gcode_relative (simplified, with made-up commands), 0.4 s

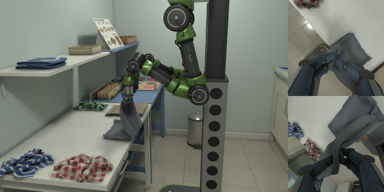R 380 46 1063, 19 41 -89, -61 -66 -44, 0, tips 0 -5 141, 12 12 146, -12 11 145. L 364 183 1058, 16 0 -99, 71 -70 12, 0, tips 0 5 141, 12 -9 145, -12 -5 143. Base. Camera -10 1448 1451, 20 -94 -28, -98 -20 -3

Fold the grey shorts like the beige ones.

T1 G91 G1 X-1.2 Y-0.1 Z0.4
T2 G91 G1 X-1.2 Y-0.1 Z0.4
